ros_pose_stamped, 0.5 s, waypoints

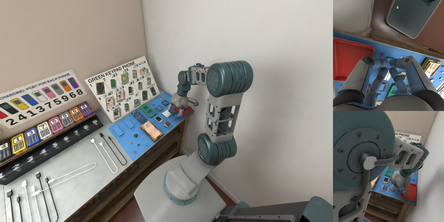R 390 -220 51, 1 20 -98, 31 93 19, 14, tips 0 -17 157, 16 0 157, 0 16 157, -16 0 158. Base. Camera 4 118 665, 54 -37 -76, -57 -82 0
pose: {position: {x: 0.3896, y: -0.2199, z: 0.0506}, orientation: {x: -0.156, y: -0.983, z: -0.099, w: 0.010}}
gripper: {position: 0.0138}
thumb: {thumb_x: 0.0000, thumb_y: -0.0168, thumb_z: 0.1573}
index: {index_x: 0.0163, index_y: 0.0000, index_z: 0.1574}
middle: {middle_x: 0.0000, middle_y: 0.0160, middle_z: 0.1574}
ring: {ring_x: -0.0160, ring_y: 0.0000, ring_z: 0.1575}
base: {forward: 0.0000, left: 0.0000, turn_left: 0.000}

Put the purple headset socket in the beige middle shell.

pose: {position: {x: 0.3755, y: -0.2303, z: 0.0239}, orientation: {x: -0.143, y: -0.985, z: -0.097, w: 0.016}}
thumb: {thumb_x: 0.0000, thumb_y: -0.0164, thumb_z: 0.1580}
index: {index_x: 0.0167, index_y: 0.0000, index_z: 0.1576}
middle: {middle_x: 0.0000, middle_y: 0.0164, middle_z: 0.1576}
ring: {ring_x: -0.0163, ring_y: 0.0000, ring_z: 0.1577}
base: {forward: 0.0001, left: 0.0000, turn_left: 0.000}
